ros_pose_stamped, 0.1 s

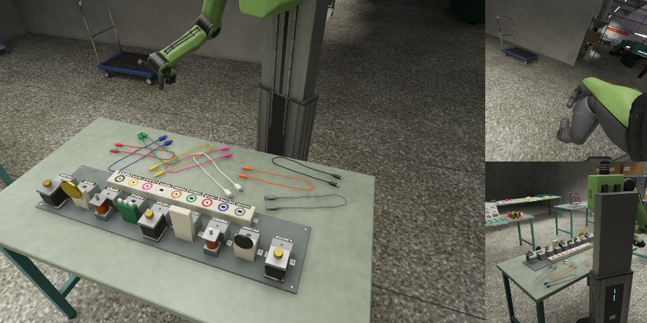R 221 -480 131, 7 -31 -95, -90 -43 8, 13, tips 17 27 106, 17 67 108, 6 43 74, -10 40 66. Base. Camera 898 713 796, -54 -53 -66, -70 72 -1
pose: {position: {x: 0.2205, y: -0.4801, z: 0.1307}, orientation: {x: 0.839, y: -0.519, z: 0.111, w: 0.116}}
gripper: {position: 0.0132}
thumb: {thumb_x: 0.0173, thumb_y: 0.0270, thumb_z: 0.1063}
index: {index_x: 0.0174, index_y: 0.0671, index_z: 0.1078}
middle: {middle_x: 0.0060, middle_y: 0.0432, middle_z: 0.0743}
ring: {ring_x: -0.0101, ring_y: 0.0401, ring_z: 0.0661}
base: {forward: 0.0000, left: 0.0000, turn_left: 0.000}

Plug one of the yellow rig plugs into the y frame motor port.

pose: {position: {x: 0.2213, y: -0.4797, z: 0.1315}, orientation: {x: 0.840, y: -0.519, z: 0.111, w: 0.117}}
gripper: {position: 0.0133}
thumb: {thumb_x: 0.0170, thumb_y: 0.0269, thumb_z: 0.1069}
index: {index_x: 0.0167, index_y: 0.0674, index_z: 0.1080}
middle: {middle_x: 0.0059, middle_y: 0.0433, middle_z: 0.0744}
ring: {ring_x: -0.0101, ring_y: 0.0401, ring_z: 0.0669}
base: {forward: -0.0001, left: 0.0000, turn_left: 0.127}
